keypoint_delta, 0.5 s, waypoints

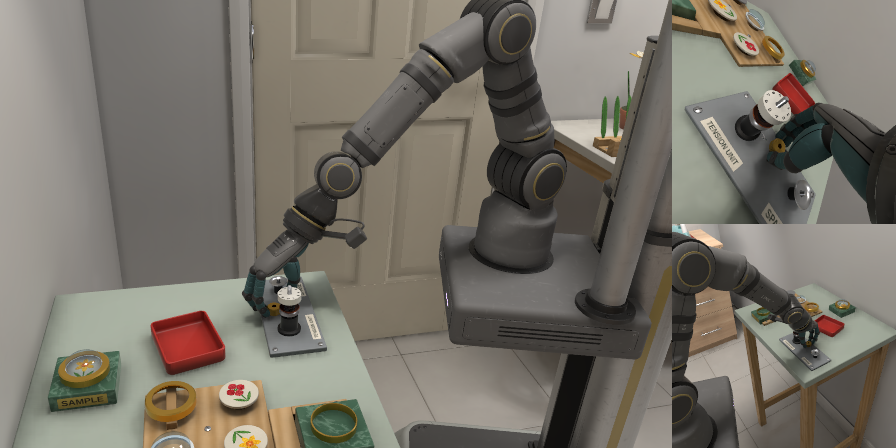R -70 526 764, 0 100 0, -87 0 -49, 19, tips 13 23 104, 17 55 105, 3 54 104. Base. Camera 1368, 2 45 89, 100 -4 0

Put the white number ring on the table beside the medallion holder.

R501422500508500505490500495t500495500i500505500m500506501 B500500500
